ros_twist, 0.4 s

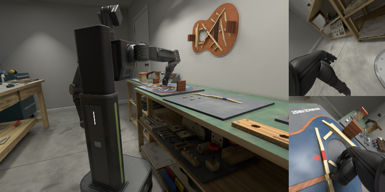R 659 -193 802, -10 -10 -99, 74 66 -14, 5, tips 14 26 90, 15 52 91, 6 37 58, -9 34 51, -19 35 45. L 128 289 436, 6 5 -100, -98 -21 -7, 81, tips 13 10 103, 18 -89 104, 3 -90 105, -11 -90 102, -24 -88 86. Base. Camera -765 -580 1035, 89 39 -22, 39 -92 -5

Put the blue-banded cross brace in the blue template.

right_twist: {linear: {x: -0.001, y: 0.000, z: 0.084}, angular: {x: 0.00, y: 0.00, z: 0.00}}
right_gripper: {position: 0.005}
right_thumb: {thumb_x: 0.000, thumb_y: 0.000, thumb_z: 0.000}
right_index: {index_x: 0.000, index_y: 0.000, index_z: 0.000}
right_middle: {middle_x: 0.000, middle_y: 0.000, middle_z: 0.000}
right_ring: {ring_x: 0.000, ring_y: 0.000, ring_z: 0.002}
right_little: {little_x: -0.001, little_y: 0.000, little_z: 0.003}
left_twist: {linear: {x: 0.000, y: 0.000, z: 0.000}, angular: {x: 0.00, y: 0.00, z: 0.00}}
left_gripper: {position: 0.081}
left_thumb: {thumb_x: 0.000, thumb_y: 0.000, thumb_z: 0.000}
left_index: {index_x: 0.000, index_y: 0.000, index_z: 0.000}
left_middle: {middle_x: 0.000, middle_y: 0.000, middle_z: 0.000}
left_ring: {ring_x: 0.000, ring_y: 0.000, ring_z: 0.000}
left_little: {little_x: 0.000, little_y: 0.000, little_z: 0.000}
cmd_vel: {linear: {x: 0.000, y: 0.000}, angular: {z: 0.000}}
